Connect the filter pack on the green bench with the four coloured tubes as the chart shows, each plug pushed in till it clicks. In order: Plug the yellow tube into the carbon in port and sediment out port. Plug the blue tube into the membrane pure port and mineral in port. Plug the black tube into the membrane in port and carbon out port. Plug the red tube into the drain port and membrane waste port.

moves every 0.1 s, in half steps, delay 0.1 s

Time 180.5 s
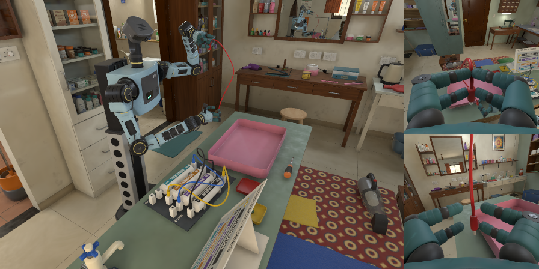C529 R522643580573494568568513428025t519480609i519520609m481520609r481480609e414659508 L513550600572532439435500424000t519508609i519492608m481488608r481512609e480599671

R506496507486498508500
R509496510478498513500
R512498509473498515500
R512498507475498514500
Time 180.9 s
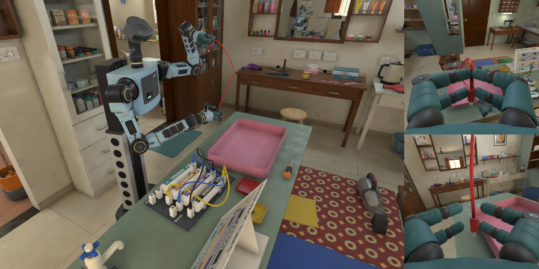C529 R523643581572504569569510428025t519480609i519520609m481520609r481480609e415658515 L513550600572532439435500424000t519508609i519492608m481488608r481512609e480599671

R509498503481498512500
R506498502488500508500
hold
hold
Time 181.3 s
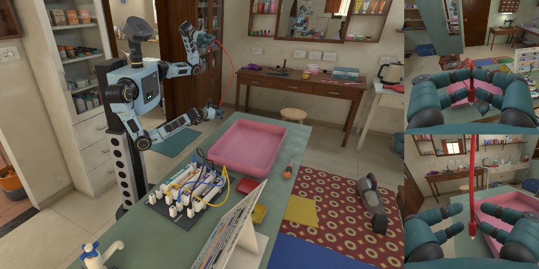C529 R525643582571517569569507428025t519480609i519520609m481520609r481479609e418657518 L513550600572532439435500424000t519508609i519492608m481488608r481512609e480599670

R496498499
hold
hold
R499498497501500496500
